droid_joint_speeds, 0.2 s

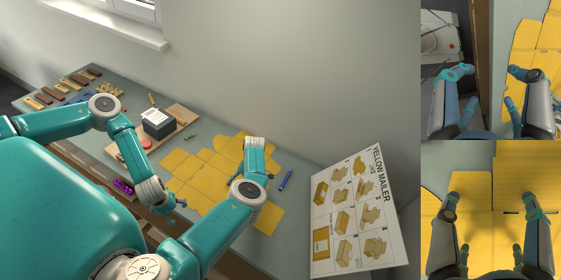R joints 71 24 -73 37 -98 75 74, 603 -223 825, 0 0 -100, -67 74 0, 126, tips 0 -73 123, 72 0 123, 0 72 123, -72 0 123. L joints 88 5 -95 100 62 -79 -15, 322 -66 860, 32 0 -95, 67 71 22, 76, tips 0 45 123, 45 0 123, 0 -45 123, -45 0 123. Torso joints 476. Base. Camera -2 -419 1699, 59 37 -72, 56 -83 3

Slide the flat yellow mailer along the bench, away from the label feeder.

[-0.05, -0.21, -0.01, -0.40, 0.00, -0.13, -0.20, 0.00, 0.000, 0.000, 0.000, 0.000, 0.000, 0.000, 0.000, 0.000, 0.000, 0.000, 0.000, 0.000, 0.00, 0.00, 0.00, -0.01, 0.00, 0.00, -0.01, 0.40, 0.000, 0.000, 0.000, 0.000, 0.000, 0.000, 0.000, 0.000, 0.000, 0.000, 0.000, 0.000, 0.000, 0.000, 0.000, 0.00]
